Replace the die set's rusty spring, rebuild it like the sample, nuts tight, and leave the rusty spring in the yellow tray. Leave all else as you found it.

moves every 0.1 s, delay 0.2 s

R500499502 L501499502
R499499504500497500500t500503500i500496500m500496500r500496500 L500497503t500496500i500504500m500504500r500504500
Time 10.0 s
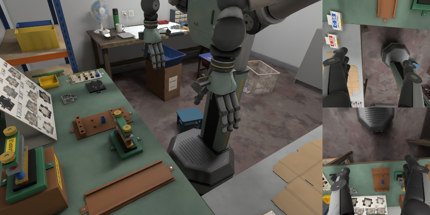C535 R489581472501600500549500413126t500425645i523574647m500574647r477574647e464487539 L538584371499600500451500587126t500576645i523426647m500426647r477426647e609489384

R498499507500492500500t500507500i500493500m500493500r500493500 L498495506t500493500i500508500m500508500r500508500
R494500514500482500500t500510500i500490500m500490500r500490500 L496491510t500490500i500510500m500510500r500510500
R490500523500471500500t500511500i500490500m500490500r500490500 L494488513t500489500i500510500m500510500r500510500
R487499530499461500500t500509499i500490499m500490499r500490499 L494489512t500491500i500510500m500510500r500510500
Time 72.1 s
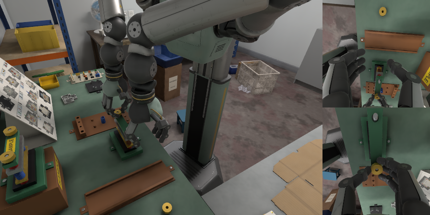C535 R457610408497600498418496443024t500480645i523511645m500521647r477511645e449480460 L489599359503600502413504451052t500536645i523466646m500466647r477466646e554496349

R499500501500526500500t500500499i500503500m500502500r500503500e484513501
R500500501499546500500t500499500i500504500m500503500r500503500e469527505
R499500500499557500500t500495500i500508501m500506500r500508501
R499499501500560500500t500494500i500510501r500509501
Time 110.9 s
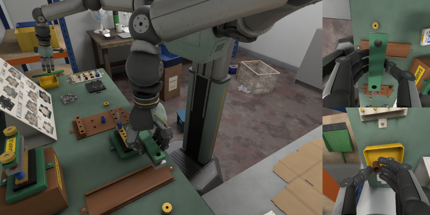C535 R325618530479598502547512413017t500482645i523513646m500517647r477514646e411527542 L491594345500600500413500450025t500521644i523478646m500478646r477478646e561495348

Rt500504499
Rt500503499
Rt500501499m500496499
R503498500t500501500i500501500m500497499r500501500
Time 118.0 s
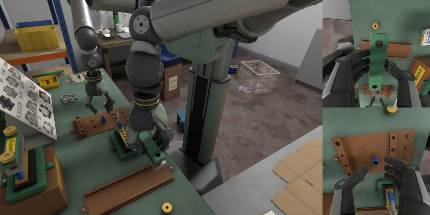C535 R432624431500600500588500548037t500472645i523527646m500527647r477526646e410519493 L491594345500600500413500450025t500522645i523479645m500479646r477479646e561495348

R499518500
R500518500
R500516501t500501500i500499500m500498500r500499500
R501511502t500505500i500496500m500495500r500496500 L501496502
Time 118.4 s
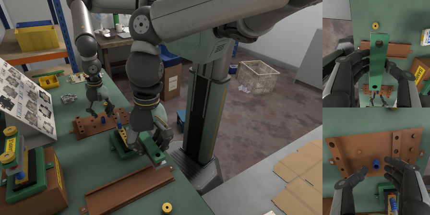C535 R431631430500600500588500548037t500472645i523527646m500527647r477526646e410523492 L491594345500600500413500450025t500522645i523479645m500479646r477479646e561495348

R501507501t500508500i500492500m500492500r500492500
R500503501t500510500i500490500r500490500
Rt500505500i500496500m500495500r500496500
Rt500505500i500496500m500495500r500496500
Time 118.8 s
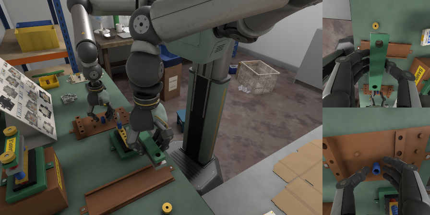C535 R431636430500600500588500548027t500477645i523522646m500521647r477521646e410526491 L491594345500600500413500451025t500522645i523479645m500479646r477479646e561495348

Rt500503499i500499500m500498500r500499500
Rt500513495i500493498m500493498r500493498
Rt500499500i500499500m500498500r500498500
Rt500503499i500499500m500497499r500499500
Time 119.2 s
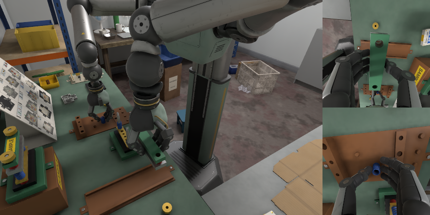C535 R431636430500600500588500548017t500482644i523517646m500517647r477517646e410527491 L491594345500600500413500450025t500522645i523479645m500479646r477479646e561495348

Rt500508497i500498499m500492497r500497499
R501498501t500516494i500493498m500489496r500493498
R501492501i500494498r500494498
R501484501t500510496i500495499m500491497r500495498
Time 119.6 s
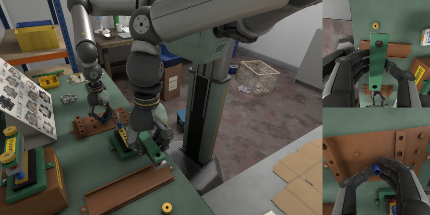C535 R431636430500600500588500548013t500485643i523514645m500516646r477513645e410527491 L491594345500600500413500450025t500522645i523479645m500479646r477479646e561495348

R500469501t500505498i500499500m500493498r500497499e501480503
R501456501t500499501i500503502m500495499r500499500e502473504
R503445499t500498502i500504502m500496500r500500501e503469506
R506441495t500498501i500504501m500497499r500501500e508461501 Li500521492r500523489
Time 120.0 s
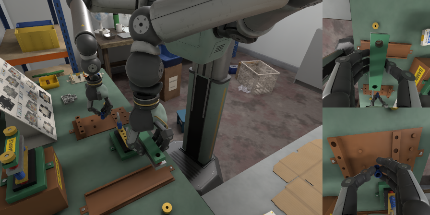C535 R431626430500600500588500548008t500489642i523509644m500515646r477512645e410522492 L491594345500600500413500450025t500522645i523479645m500479646r477479646e561495348

R515448484i500502501m500496499r500499500e514460486
R525460472e518471471
R534477462m500498500e520486459
R539491456r500500501e524496450
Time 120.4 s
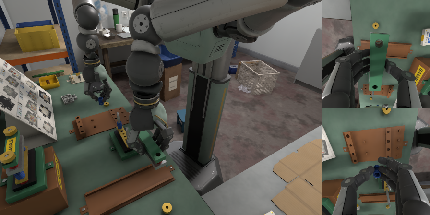C535 R436603425500600500588500548009t500486644i523513646m500513646r477513646e413506492 L491594345500600500413500450025t500522645i523479646m500479646r477479645e561495348

R542498453i500501500m500501500r500501500
R541500455m500501500r500501500
R540500457t500498501m500503500r500502500e535500454
R536500461t500496501i500501500e538496459
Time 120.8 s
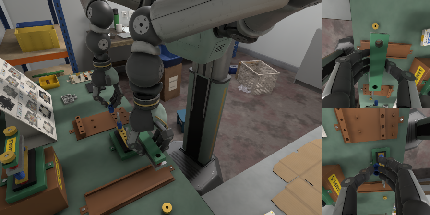C535 R453599405500600501588499548008t500487644i523514646m500512646r477513646e424502472 L491595344500600500413500450025t500522645i523479646m500479646r477479645e561495348

R530500468499499501500e533498468
R523501476e526503476
R513503486
R505504495
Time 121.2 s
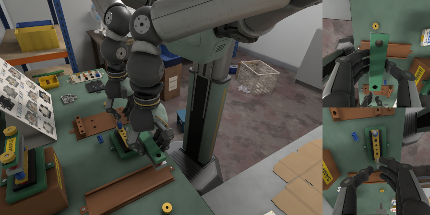C535 R467600388499600501587500549013t500484645i523515646m500514646r477514646e439501454 L491594345500600500413500451025t500522645i523479646m500479646r477479645e561495348

R501503500
R501501502
hold
hold
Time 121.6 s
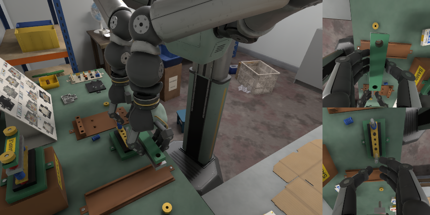C535 R470602385500600500587500548014t500483645i523515646m500515646r477515646e443503450 L491594345500600500413500450025t500522645i523479646m500479646r477479645e561495348

hold
hold
hold
hold
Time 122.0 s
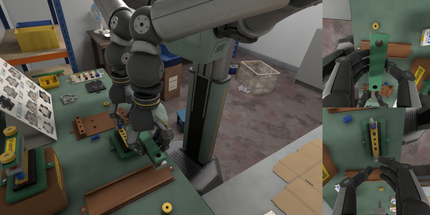C535 R470602385500600500587500549014t500483645i523515646m500515646r477515646e443503450 L491594345500600500413500450025t500522645i523479646m500479646r477479645e561495348

hold
Rt500497501i500505502m500504501r500505502
Rt500483505i500519504m500517505r500518504
Rt500465506i500559500m500538505r500559500
Rt500450501i500569491m500550500r500569491
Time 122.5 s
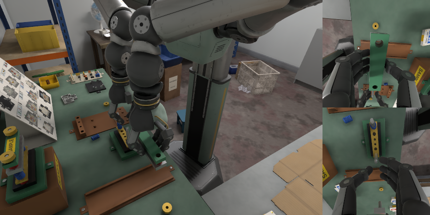C535 R470602385500600500587500549017t500482645i523517647m500516647r477517647e443503450 L491594345500600500413500450025t500522645i523479646m500479646r477479645e561495348

Rt500454496i500559484m500544496r500560484
Ri500532485
hold
Ri500511492r500512491
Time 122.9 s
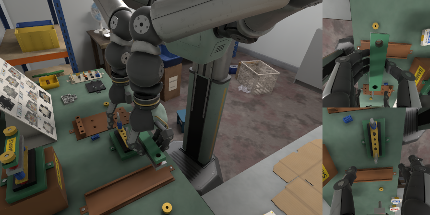C535 R470602385500600500587500549114t500435649i523586641m500567649r477586641e443503450 L491594345500600500413500450025t500522645i523479646m500479646r477479645e561495348

Ri500509493r500510493
R497499503500503500500t500502499i500508494m500497499
R492500505500507500500t500506499m500493499
R485500509499513500500t500509500m500490500
